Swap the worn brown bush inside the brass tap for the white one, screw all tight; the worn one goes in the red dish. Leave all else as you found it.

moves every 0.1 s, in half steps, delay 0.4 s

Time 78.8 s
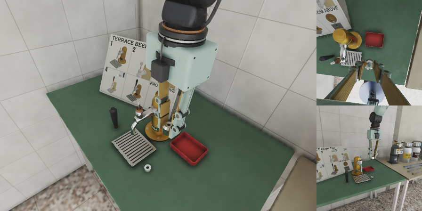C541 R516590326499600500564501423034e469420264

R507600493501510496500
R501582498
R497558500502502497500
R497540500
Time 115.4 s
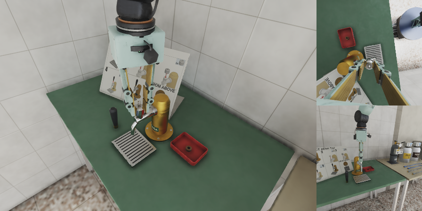C541 R490589351500600500403500475035e451421277

R500500500500582500500
R500500500500584500500
R500500500500584500500
R500500500500584500500
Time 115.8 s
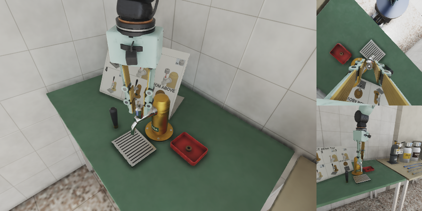C541 R490589351500600500406500534035e451421277

R500500500500582500500
R500500500500582500500
R500500500500582500500
R500500500500584500500
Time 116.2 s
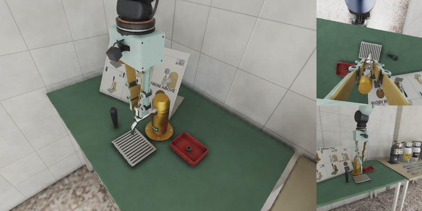C541 R490589351500600500442500582035e451421277

R500500500500584500500
R500500500500584500500
R500500500500582500500
R500500500500582500500
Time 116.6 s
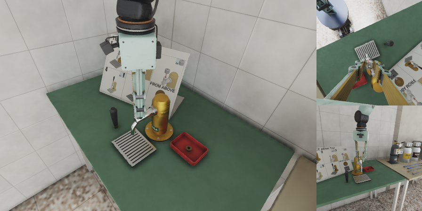C541 R490589351500600500498500600035e451421277

R500500500500584500500
R500500500500584500500
R500500500500582500500
R500500500500582500500
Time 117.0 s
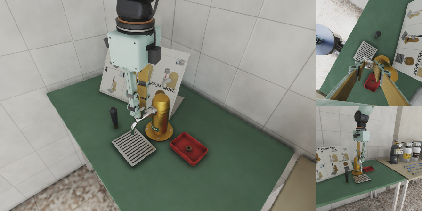C541 R490589351500600500555500583035e451421277

R500500500500584500500
R500500500500584500500
R500500500500584500500
R500500500500576500510
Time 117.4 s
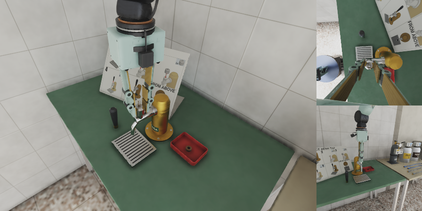C541 R490589351500600500593500537035e451421278

R500500500500548500509
R500500500500512500500
R500500500500468500500
R500500500500434500500
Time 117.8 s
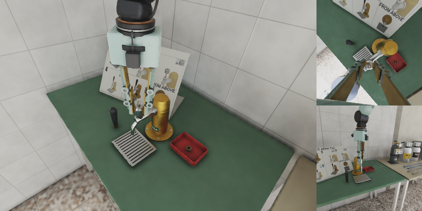C541 R490589351500600500598500479036e451421278

R500500500500416500500
R500500500500414500500
R500500500500416500500
R500500500500416500500
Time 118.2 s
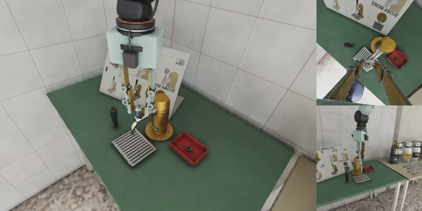C541 R490589351500600500600500494044e451421278

R500500500500416500500
R500500500500418500500
R500500500500418500500
R500500500500418500500
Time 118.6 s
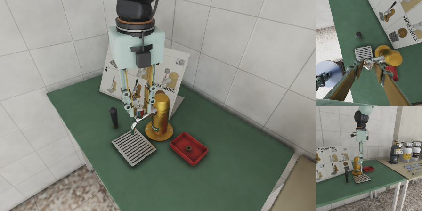C541 R490589351500600500585500553044e451421278

R500500500499416502500
R500500500499416502500
R500500500500418500500
R500500500500418500500
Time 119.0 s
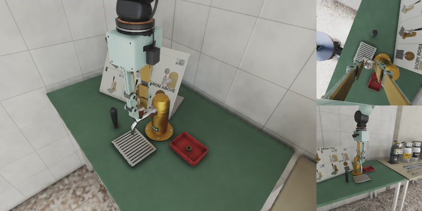C541 R490589351500600500540500592044e451421278

R500500500500418500500
R500500500500416500500
R500500500500416500500
R500498500500418500500
